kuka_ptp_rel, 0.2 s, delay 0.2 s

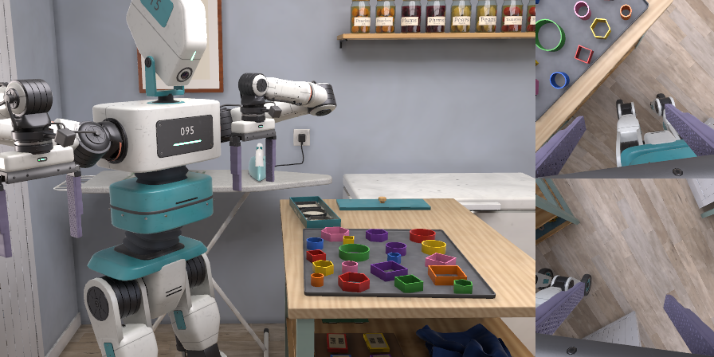R joints 35 108 -22 104 108 -100 7, 309 -522 1096, 0 0 -100, 0 -100 0, 128. L joints 107 36 -76 129 -65 99 -83, 283 113 1090, 0 0 -100, 0 -100 0, 128. Torso joints 391. Base. Camera 1254 -1045 1418, -61 76 -21, 78 62 -1

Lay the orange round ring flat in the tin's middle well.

R: PTP_REL {A1 0.19, A2 0.15, A3 -0.22, A4 0.09, A5 0.09, A6 0.09, A7 -0.04}
L: PTP_REL {A1 0.05, A2 -0.01, A3 0.04, A4 0.09, A5 0.06, A6 -0.01, A7 0.10}
SET_base({forward 37.9, left 1.4, turn_left 2.94})
